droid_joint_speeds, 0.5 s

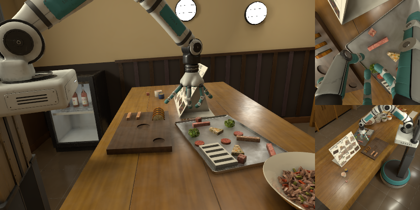R joints -11 48 87 1 45 104, 650 116 119, -1 0 -100, -6 -100 0, 34, tips 0 -25 147, 111 -36 130, 15 21 146, -15 20 146, -112 -36 130. Torso joints 878. Base. Camera 276 -684 402, 24 92 -30, 96 -27 -7

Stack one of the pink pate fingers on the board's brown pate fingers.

[0.03, 0.23, -0.21, -0.01, -0.03, 0.11, 0.78, 0.000, 0.000, 0.000, 0.000, 0.000, 0.000, 0.000, 0.000, 0.000, 0.000, 0.000, 0.000, 0.000, 0.000, 0.000, 0.000, 0.000, 0.000, 0.000]
